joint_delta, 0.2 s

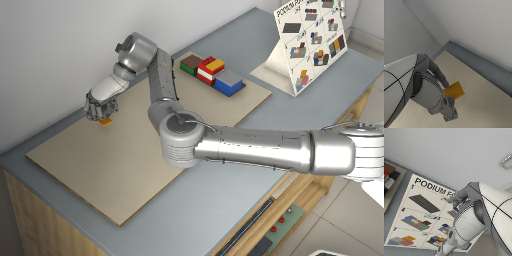R joints 83 60 -40 101 -109 100 -128, 610 -176 299, 0 0 -100, 100 0 0, 104, tips 9 -10 133, 25 112 135, 7 113 135, -11 113 131. L joints 59 63 -56 78 50 -106 116, 691 567 63, 1 0 -100, 9 -100 0, 12, tips 16 -31 122, 18 -71 124, 7 -47 73, -11 -44 65. Torso joints 574. Base. Camera -295 985 979, 60 -45 -66, -54 -84 9

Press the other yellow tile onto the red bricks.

R498500500501499499501500 L522520497571506503466488t500491498i501509497m500500497r500499497 T502 B500500500
